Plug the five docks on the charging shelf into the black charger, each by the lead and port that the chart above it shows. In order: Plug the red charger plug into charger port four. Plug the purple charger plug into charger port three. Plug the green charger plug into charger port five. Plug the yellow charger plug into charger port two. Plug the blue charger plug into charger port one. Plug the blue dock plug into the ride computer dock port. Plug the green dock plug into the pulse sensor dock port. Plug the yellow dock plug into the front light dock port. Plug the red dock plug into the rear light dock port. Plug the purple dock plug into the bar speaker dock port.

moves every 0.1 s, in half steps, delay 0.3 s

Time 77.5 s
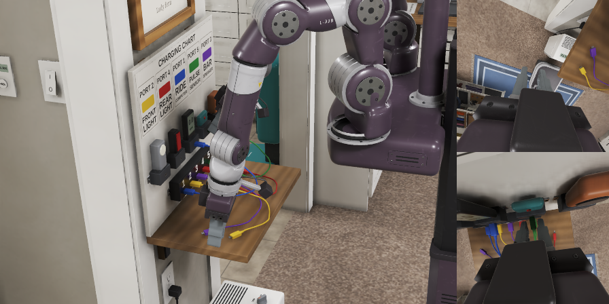C527 R481703687451585519536500593022e550593670 L483713568483598504519499598024e525592570

R556466499497502494500 L516508521499488502500
R576468508494504483500 L520510539500480504500
R598482518490506474500 L520514557501472507500
R610496530487506470500 L521518569501466510500
R614506539487506470500 L523518568502466513500
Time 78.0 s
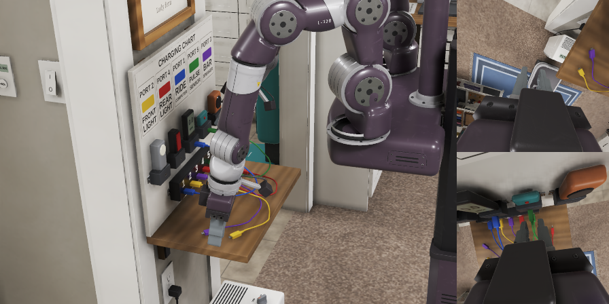C527 R487697685453586518537501593022e555586670 L483714570483598503515500599024e525592571

R609510548489508475500 L527520566500468516500
R604522556492508482500 L528520560496470519500e481528570
R599530565495508488500 L526516556496472523500
R595538568498506492500 L520516555497476526500
R590544569498506495500 L516516553495476525500
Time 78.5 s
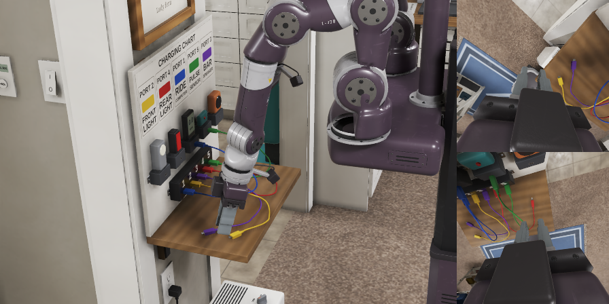C527 R512694694477597510542501591022e556573679 L487719588473596495485501599024e531597585

R585548569499508497500 L534530542492474518500
R584550566501508498500e485534547 L522532547493472517500e453546611
R583550565501506498500 L514534552496470511500
R570548563500506500500 L515540543499472506500
R554536547 L515534531501478503500
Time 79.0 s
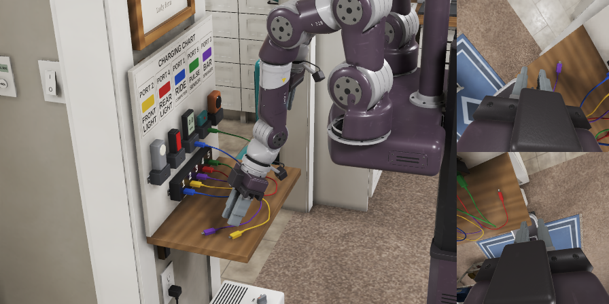C527 R532703714484598507548501588022e566581693 L490724604456587480459500591024e534606604

R537520523503504499500 L512522516500486500500
R522510506 L508510502501494498500
hold
R508502493
R508502493500500500500
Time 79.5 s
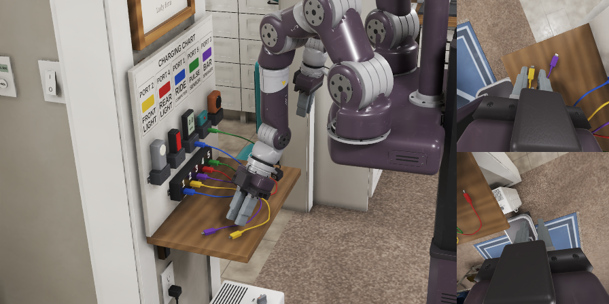C527 R546713730484598508552502586022e574590702 L493732615457584467439500579024e531615623

hold
hold
L503512495
L503526495
L503530495
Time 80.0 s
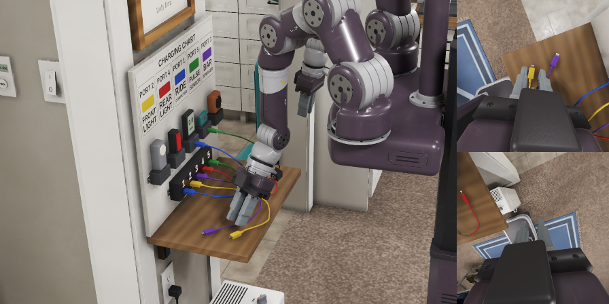C527 R546713730484598508552501585022e574591703 L493732615457584467439500579024e530615623

L503526495
L505518496502502501500
L505512496
L505508496
L505506496
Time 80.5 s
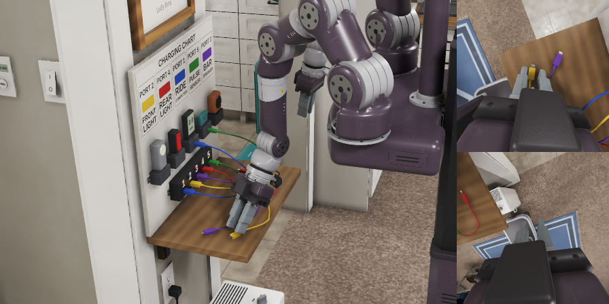C527 R546713730485598508552501585022e574591703 L492738615457584467439500579024e529621624

hold
hold
L505500496500500500476
hold
hold
